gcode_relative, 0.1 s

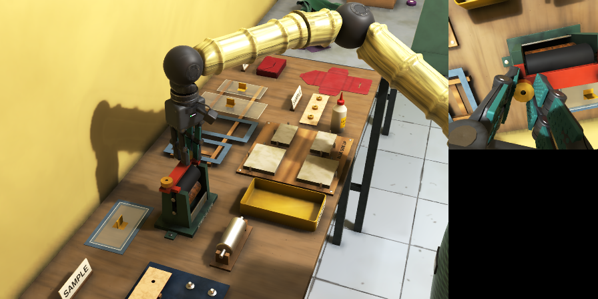R 799 -56 139, 0 1 -100, 47 88 0, 22. Camera 311 946 931, 30 -76 -58, -93 -37 0

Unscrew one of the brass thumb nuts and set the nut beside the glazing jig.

G91 G1 X0.0 Y0.0 Z0.0 A0.1 B-0.3 C10.6 S12.7
